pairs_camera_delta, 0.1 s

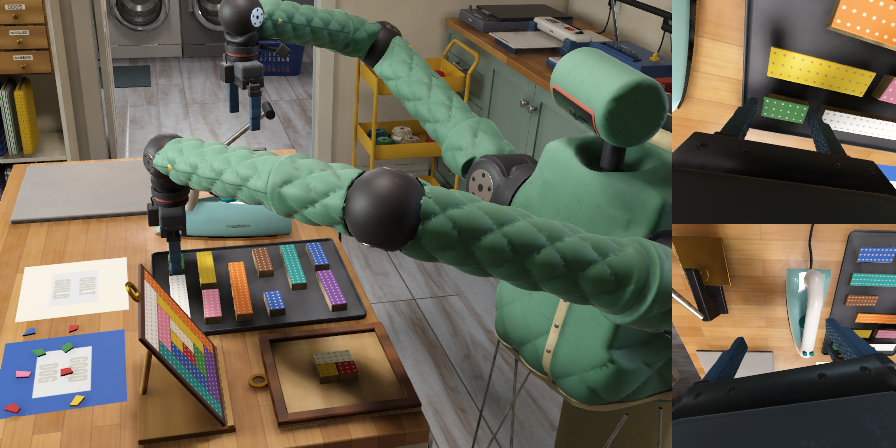R -191 -226 1593, -3 89 46, 46 42 -78, 110. L -309 65 1472, -3 89 46, 21 45 -87, 71. Camera 1669, 3 -89 -46

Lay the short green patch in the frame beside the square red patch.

R: position x=+0 y=+0 z=+0 | L: position x=+0 y=+1 z=+0 rotation rx=+0.2 ry=+0.0 rz=+0.1
